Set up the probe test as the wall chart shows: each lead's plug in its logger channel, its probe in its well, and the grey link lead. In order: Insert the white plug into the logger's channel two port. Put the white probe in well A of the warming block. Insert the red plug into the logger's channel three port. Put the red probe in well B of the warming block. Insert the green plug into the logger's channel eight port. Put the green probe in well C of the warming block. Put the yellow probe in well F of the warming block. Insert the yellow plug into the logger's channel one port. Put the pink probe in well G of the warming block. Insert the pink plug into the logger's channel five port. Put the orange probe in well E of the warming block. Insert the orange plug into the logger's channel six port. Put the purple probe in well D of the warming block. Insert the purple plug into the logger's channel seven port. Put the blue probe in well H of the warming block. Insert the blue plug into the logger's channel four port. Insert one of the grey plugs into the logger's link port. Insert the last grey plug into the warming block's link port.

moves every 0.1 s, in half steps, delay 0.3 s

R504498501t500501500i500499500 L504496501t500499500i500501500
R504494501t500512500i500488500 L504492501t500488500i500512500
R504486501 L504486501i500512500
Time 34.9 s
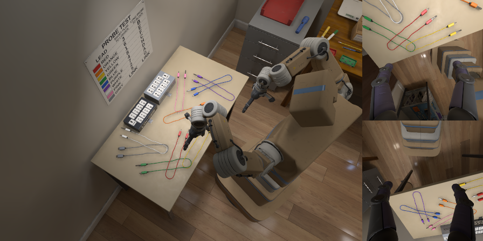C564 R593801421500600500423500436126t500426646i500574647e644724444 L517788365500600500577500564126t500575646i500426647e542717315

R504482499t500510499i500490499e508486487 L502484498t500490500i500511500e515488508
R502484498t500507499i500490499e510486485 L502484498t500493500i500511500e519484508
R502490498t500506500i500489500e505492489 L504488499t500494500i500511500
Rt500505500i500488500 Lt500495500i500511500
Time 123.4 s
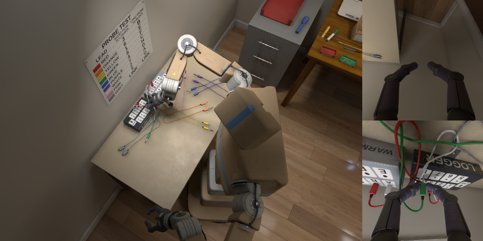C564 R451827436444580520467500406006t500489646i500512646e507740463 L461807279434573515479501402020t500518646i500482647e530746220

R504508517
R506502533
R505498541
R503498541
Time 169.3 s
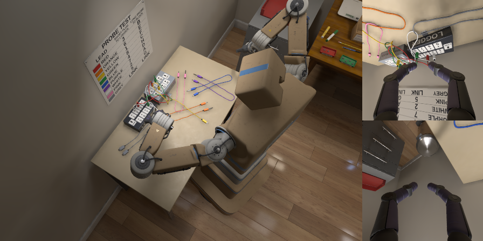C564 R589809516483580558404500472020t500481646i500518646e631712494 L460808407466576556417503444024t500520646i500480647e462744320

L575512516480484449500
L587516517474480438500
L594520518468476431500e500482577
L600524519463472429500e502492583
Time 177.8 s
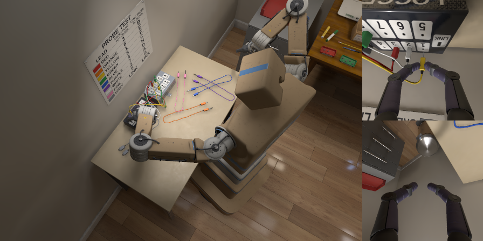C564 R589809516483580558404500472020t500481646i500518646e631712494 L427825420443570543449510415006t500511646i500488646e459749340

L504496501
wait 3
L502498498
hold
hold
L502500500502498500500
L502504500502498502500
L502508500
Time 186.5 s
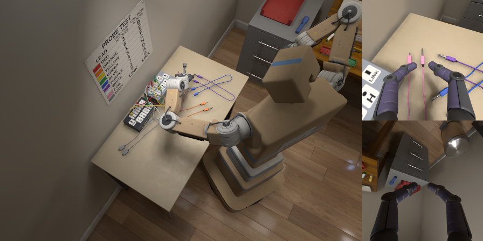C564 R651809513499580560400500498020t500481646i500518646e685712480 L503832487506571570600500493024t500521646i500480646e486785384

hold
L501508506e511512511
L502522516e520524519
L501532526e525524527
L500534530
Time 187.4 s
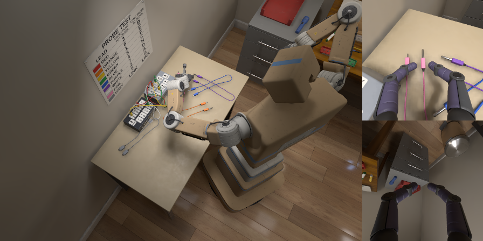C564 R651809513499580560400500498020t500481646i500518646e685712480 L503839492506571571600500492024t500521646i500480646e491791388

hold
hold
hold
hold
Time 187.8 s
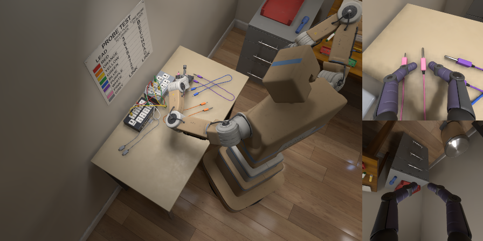C564 R651809513499580560400500498020t500481646i500518646e685712480 L503845494505571571600500492024t500521646i500480646e493793389

L500500498
L500502498
L500496498
L502496498
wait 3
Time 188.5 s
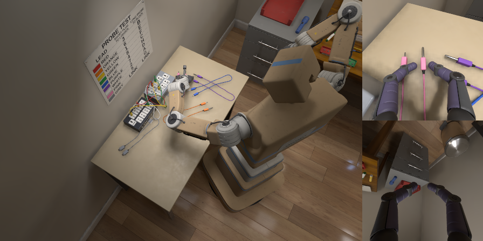C564 R651809513499580560400500498020t500481646i500518646e685712480 L503845494505571571600500493024t500521646i500480646e493793389

hold
L502498498
L502500498498500500500
hold
L500500498
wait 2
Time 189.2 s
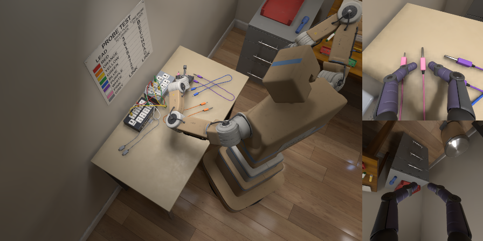C564 R651809513499580560400500498020t500481646i500518646e685712480 L503845494505571570600500493023t500520646i500480646e493793389

Lt500496500i500504500
hold
Lt500495500i500504500
Lt500495500i500504500
Lt500495500i500504500
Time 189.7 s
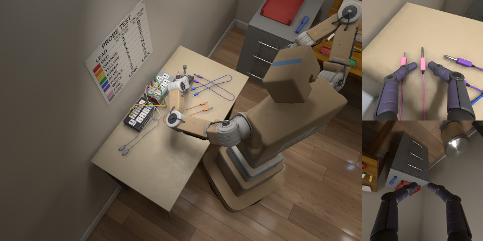C564 R651809513499580560400500498020t500481646i500518646e685712480 L503845494506571570600500493020t500519646i500482646e493793389

Lt500495500i500504500
Lt500495500i500505500
Lt500499499i500501499
Lt500490495i500515493
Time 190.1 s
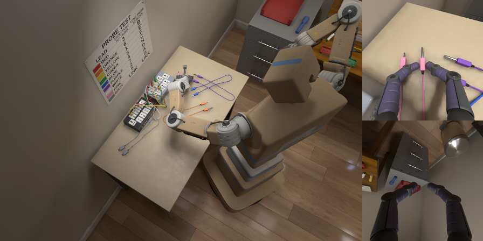C564 R651809513499580560400500498020t500481646i500518646e685712480 L503845494506571570600500492011t500514646i500486646e494793389

Lt500481490i500527485
Lt500475486i500534479
Lt500476487i500533480
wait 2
L501480496
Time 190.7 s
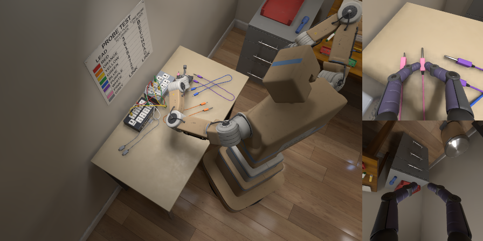C564 R651809513499580560400500498020t500481646i500518646e685712480 L503845494506571570600500493005t500511645i500489645e494793389

L503458494498502502500e497490506
L506426481496512514500e489478505
L509408463493526527500t500480489i500530482
L507404448488542545500t500482491i500527485
L503416444485552557500t500479489i500530482e472422513
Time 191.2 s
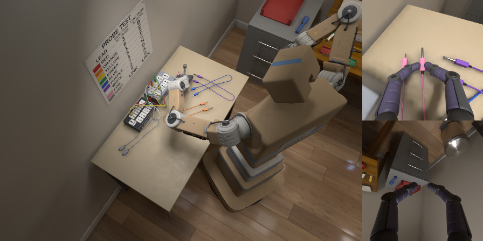C564 R651809513499580560400500498020t500481646i500518646e685712480 L503841494505571570600500492005t500511645i500489645e493792389

L499428445482556562500t500477488i500533480e474406515
L492434449480558564500e478392513
L482442453476556563500e486386512
L473446458476554563500e493384509
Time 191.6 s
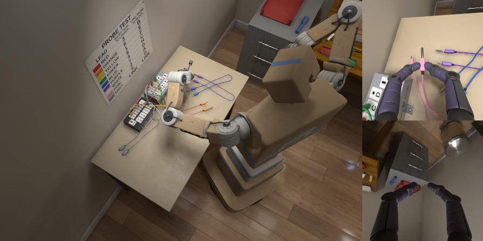C564 R651809513499580560400500498020t500481646i500518646e685712480 L504824485501577564590527466005t500511645i500489645e488781390

Re502504500 L466454463474552563500e505390511
L456456468472552565500e513390508
L449458475470550563500e523398511
L442466481468548564500e530408514
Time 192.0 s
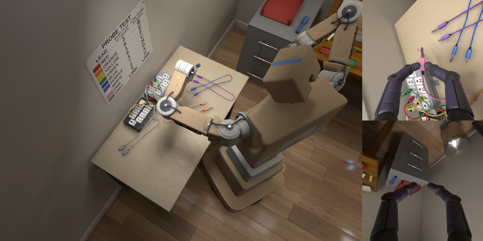C564 R651809513499580560400500498020t500481646i500518646e685712480 L501812475488583555549553431005t500511645i500489645e484759391

L435474486466546562500e538418519
L431480489464542562500e539436523
L428492493462540564500e534470533
L434510496462538560500e527496538
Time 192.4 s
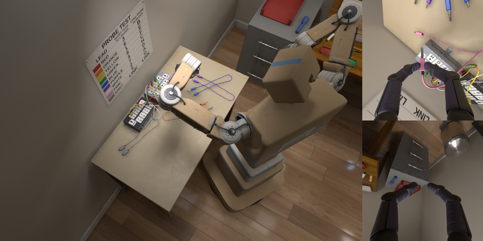C564 R651809513499580560400500498020t500481646i500518646e685712480 L489804470467583546495547412005t500511645i500489645e488737392

L454536496472526543500e512524534
L476554497487512521500e501540526
L490558497495504507500e497544522
L499546496
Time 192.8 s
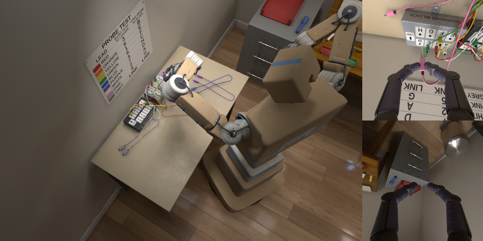C564 R651809513499580560400500498020t500481646i500518646e685712480 L474803468444574538453510412005t500511645i500489645e494729397

L504530497t500480489i500530482
L502518496t500486493i500522489
L502508498t500491496i500515493
hold
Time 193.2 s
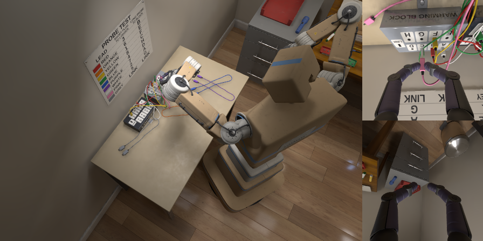C564 R651809513499580560400500498020t500481646i500518646e685712480 L470814468440571537448500414005t500511645i500489645e494736401

Lt500490496
hold
hold
hold
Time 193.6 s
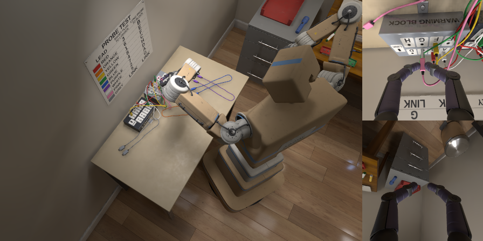C564 R651809513499580560400500498020t500481646i500518646e685712480 L470817468440571537448500414006t500512645i500489646e494738402

hold
L499498496
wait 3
L500500498500500502500
L500504498499500504500
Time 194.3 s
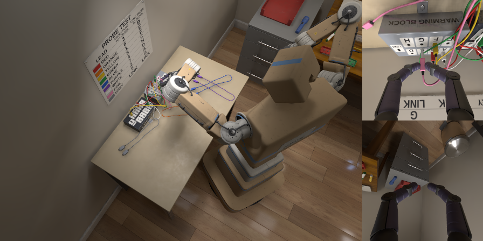C564 R651809513499580560400500498020t500481646i500518646e685712480 L470817468440571537448500414007t500512645i500489646e493738401

L500506498
L500504498
L500504498
L500506498
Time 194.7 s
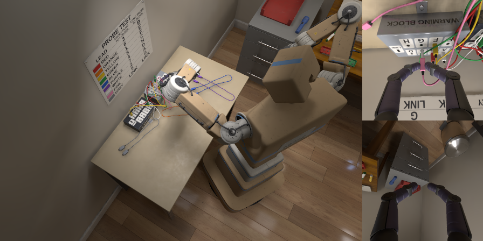C564 R651809513499580560400500498020t500481646i500518646e685712480 L470818468439570537448499414007t500512645i500489646e494739402

L500512498
L502514498
L502510498
hold
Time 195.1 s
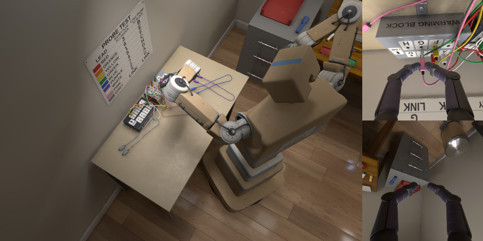C564 R651809513499580560400500498020t500481646i500518646e685712480 L470820468438570536448499414007t500512645i500489646e494740403

hold
L501496496
hold
L501502496
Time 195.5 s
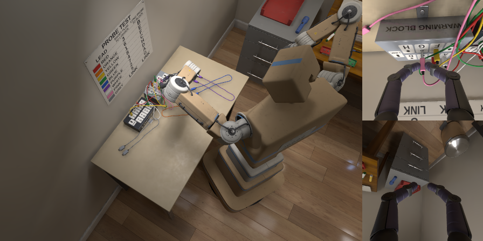C564 R651809513499580560400500498020t500481646i500518646e685712480 L470822469438570537448499414007t500512646i500489646e494741403

L500506498
L500508498
L500510498t500488495i500517493
L501510496t500485493i500520490
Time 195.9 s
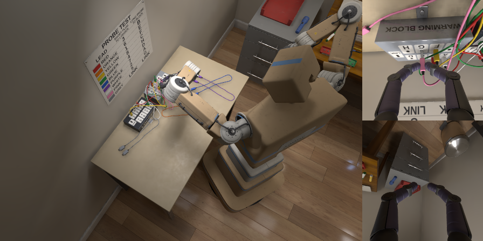C564 R651809513499580560400500498020t500481646i500518646e685712480 L470822468438570537448499414007t500512646i500489645e494742403

L500510498t500483492i500523488
L500508498t500489495i500516493e496520501
L501510496t500487494i500518492e494522499
L501514496500500500500t500484493i500522490
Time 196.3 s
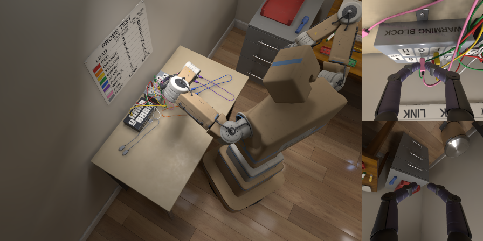C564 R651809514499580560400500498020t500481646i500518646e685712480 L470824468438570537448499414006t500512645i500489645e494743404

L500514498t500482491i500525487
L498514498t500480490i500529484
L501512496t500478488i500532481
L501512496t500477487i500533480
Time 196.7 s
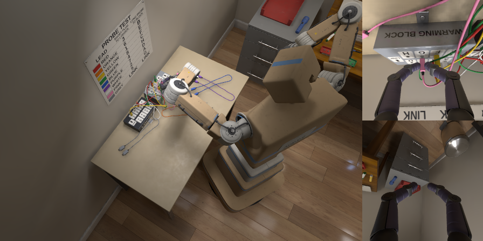C564 R651809513499580560400500498020t500481646i500518646e685712480 L470826468438569537448499414006t500511645i500489645e493746403

L500510498
L500510498
hold
L501510496
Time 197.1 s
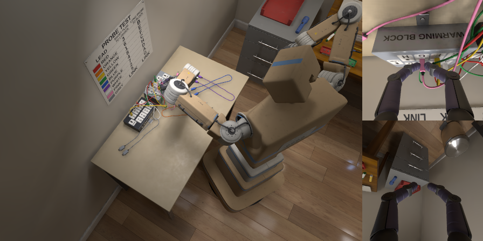C564 R651809513499580560400500498020t500481646i500518646e685712480 L470828468438569537448499414005t500511645i500489645e493747404

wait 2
L501504496500500500500t500484492i500525487
L499498496t500497498i500508497
L499496496t500507501i500495501
L501496496t500508501i500493501
L511484489t500508501i500493501
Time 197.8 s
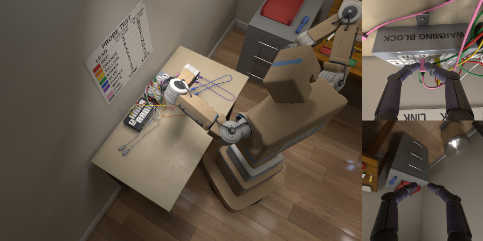C564 R651809513499580560400500498020t500481646i500518646e685713480 L470828468438569537448499414005t500511645i500489645e493747404

L529466481t500506501
L550442468t500505501i500499500e514456504
L569426462502498498500t500501501e535424512
L574428469504488486500t500498500i500501500e547412514
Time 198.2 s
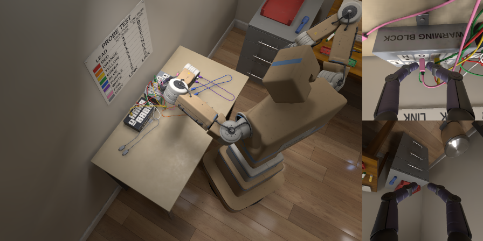C564 R651809514499580560400500498020t500481646i500518646e685712480 L471827468438569537448499414018t500517645i500483646e493746404

L570444485504474470500e547420508
L554470503508458453500e532444500
L540492517512450441500e507478493
L527502524512452441500
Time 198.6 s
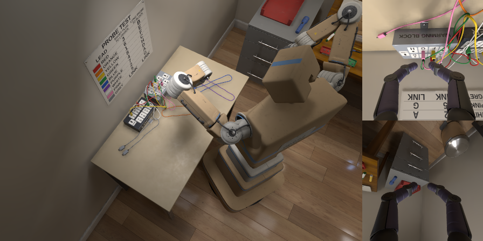C564 R651809513499580560400500498020t500481646i500518646e685712480 L483814461440570537450503413022t500520646i500481646e498732404

L518506520509460449500
L510504513507472465500
L507502507505482478500
L504500502503492488500
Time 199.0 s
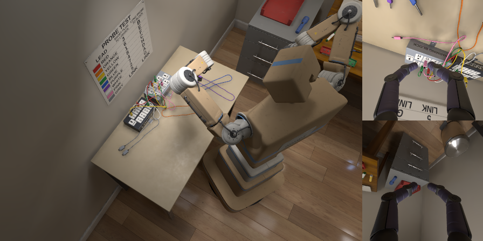C564 R651809514499580560400500498020t500481646i500518646e685712480 L493811464459588526485522403020t500519646i500482646e501726403

hold
L500498498
hold
B501500500
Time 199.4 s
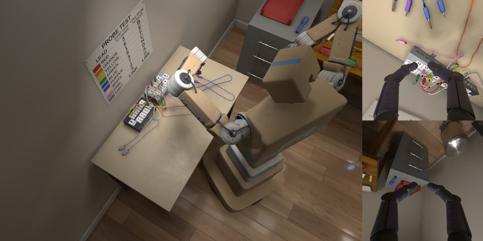C564 R651809513499580560400500498020t500481646i500518646e685712480 L495813466473593523504526403020t500519646i500482646e498729402

B506503500
B515509501
B525515501
B531518501
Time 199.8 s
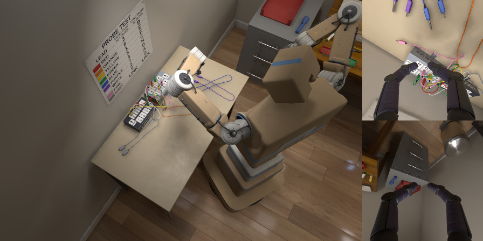C564 R651809514499580560400500498020t500481646i500518646e685712480 L495813466473593524504526403020t500519646i500482646e498729402

B531517502
B526514502
B517510501
hold
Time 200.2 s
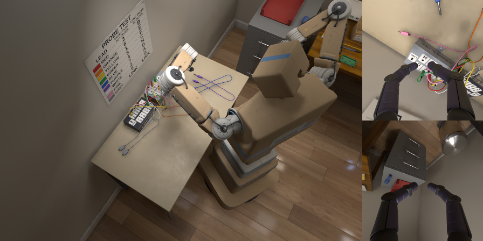C564 R639809521499580560400500498020t500481646i500518646e675712486 L483813473473593523505526403020t500519646i500482646e489729407

hold
hold
hold
hold
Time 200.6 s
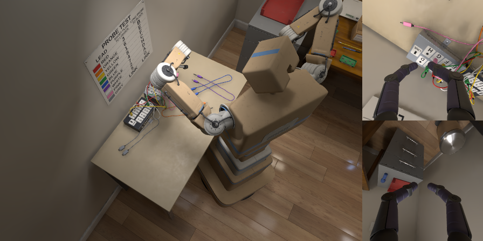C564 R634809524499580560400500497020t500481646i500518646e668712491 L478813476473593524505526404020t500519646i500482646e481728411

hold
hold
hold
hold
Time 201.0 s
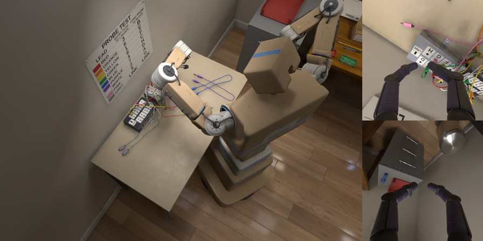C564 R634809524499580560400500497020t500481646i500518646e668712491 L478813476473593523505526403020t500519646i500482646e481729411

hold
L503502504501492490500t500502500i500498500
L507506511505482478500
L510514517509470461500
L513520524511460449500
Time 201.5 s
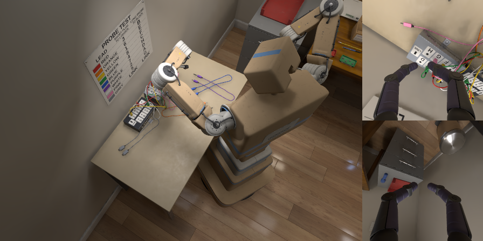C564 R634809524499580560400500497020t500481646i500518646e668712491 L478813476473593524505526403020t500519646i500482646e481729411

L515526528512456441500
L514530530514454439500
L512536530516454438500
L512542530516456440500
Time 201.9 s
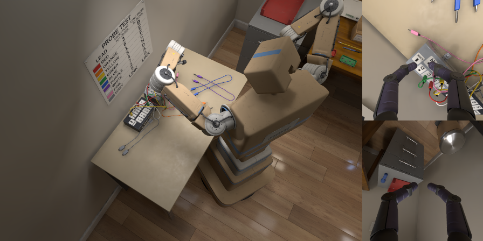C564 R634809524499580560400500497020t500481646i500518646e668712491 L481816480492597524531525408024t500521646i500480646e478735411

L511546526515464447500
L510546519511474459500
L509538511507486477500
L507528505
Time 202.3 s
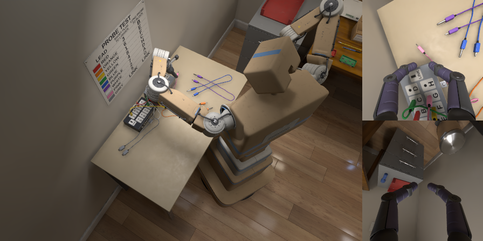C564 R634809524498580560400500497020t500481646i500518646e668712491 L484824487525590536568510427024t500521646i500480646e472749407

L506512503
L502502498502500500500
hold
hold
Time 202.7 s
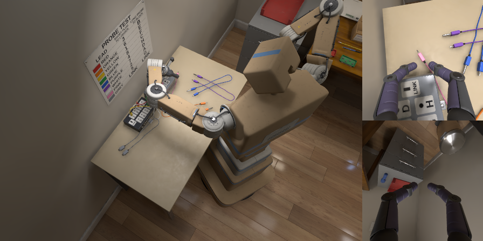C564 R634809524499580560400500497020t500481646i500518646e668712491 L486832491536582544577500436024t500521646i500480646e471759406

L507510505t500501500i500499500
L512522514e515508526
L517532522
L521534527
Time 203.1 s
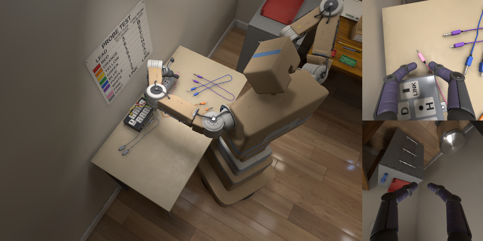C564 R634809524499580560400500497020t500481646i500518646e668712491 L486833491536582544577500436024t500521646i500480646e470760406

L516534520
L507530509
L504522501
L502512496
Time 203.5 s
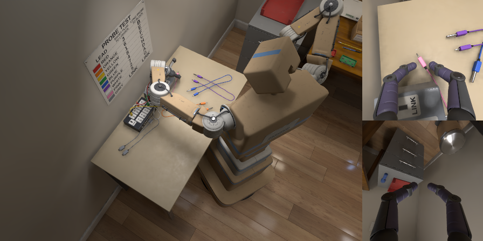C564 R634809524499580560400500497020t500481646i500518646e668712491 L489839495537582544577500436026t500522646i500479647e474763411

L502504496
hold
hold
Lt500495500i500505500
